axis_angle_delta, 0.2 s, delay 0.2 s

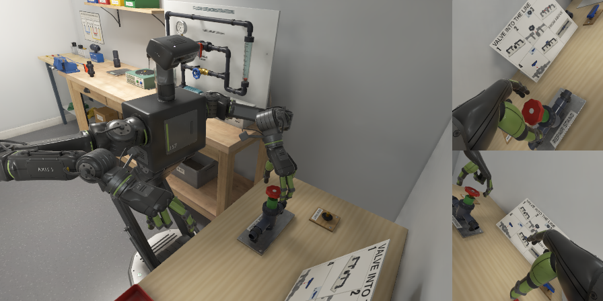R 403 -316 222, 32 13 -94, 86 37 35, 96, tips 15 -12 123, 24 105 124, 6 106 125, -10 40 66, -21 39 59. L 499 38 182, 0 0 -100, -93 37 0, 80, tips 15 1 124, 24 -94 126, 7 -94 125, -10 -40 66, -21 -39 60. Base. Camera 773 -592 713, -52 68 -51, 77 63 5

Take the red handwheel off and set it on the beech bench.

right position: 0.0 0.0 0.0; thumb: 0.0 0.0 0.0; index: -0.1 0.0 0.0; middle: 0.0 0.0 0.0; ring: 0.0 0.0 0.0; little: 0.0 0.0 0.0
left position: 0.0 -0.1 -1.4; rotation: 0.49 0.06 -0.87 0.1; gripper: 8.0; thumb: 0.0 0.0 0.0; index: 0.0 0.0 0.0; middle: -0.1 0.0 0.0; ring: 0.0 -0.1 0.0; little: 0.1 0.0 0.0
base: 0.0 0.0 0.0
